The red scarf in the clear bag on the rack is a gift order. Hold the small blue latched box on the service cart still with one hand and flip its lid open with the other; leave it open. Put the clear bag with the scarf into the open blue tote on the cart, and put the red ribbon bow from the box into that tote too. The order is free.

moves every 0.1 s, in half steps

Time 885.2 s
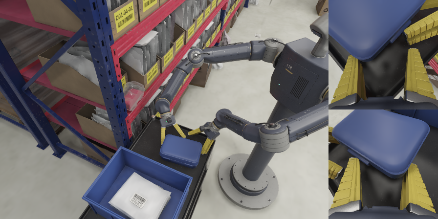C546 R512771440528563427404518479108e546686534 L545772436439578483454483587110e609680379

hold
hold
hold
hold
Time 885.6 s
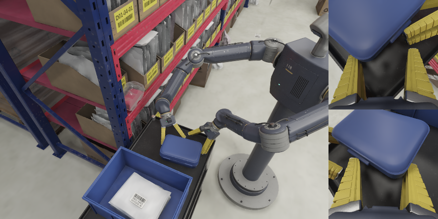C546 R512771440528563427404518479108e546686534 L545772436439578483454483587110e609680379

R519506488501494494510 L488506509505510503500
R511504497501494498500 L494502503502506501500
R498502511499498502500 L499500497502504501500e502494497
R489500519494502503478 L506498497502502501500e501492494
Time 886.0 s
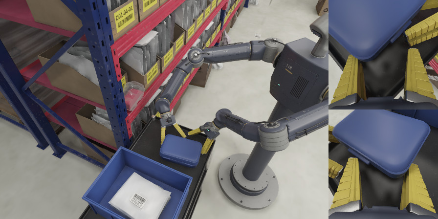C546 R511771441528562426404517478110e546687535 L545772436439577482453483587110e608679380

R483500518487502506500 L508496498500500500500
R484502512481500509500 L503496502498498499500
R490506506480500511500
R491508504480500511500 L501498503500498500500
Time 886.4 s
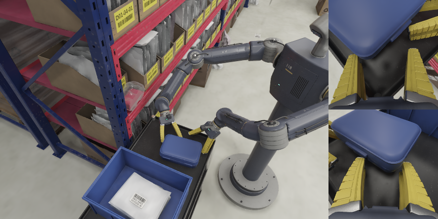C546 R508771443523553419403507477089e548693541 L546771436440577481452484586110e608678381

R496506500486500508500 L502498501500498500500
R499504497494500503500 L501498503
R505502496 L496498502
R511500493 L494500503
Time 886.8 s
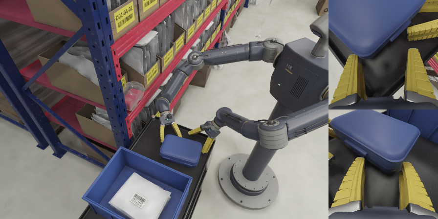C546 R509772442522550416403503477089e549697543 L546771437440577480452484586110e608678381

R518502489 L488500505500504500500
R524504486502498501500 L485500505502510501500
R532506484 L480500507502512504500
R540508479503494499500 L476500509502514504500
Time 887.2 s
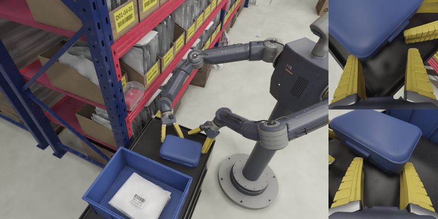C546 R510772442518551416402502480095e549696545 L545771437440578481453484587110e608678381

R539508481 L475502511
hold
R536508482
L475500511
hold
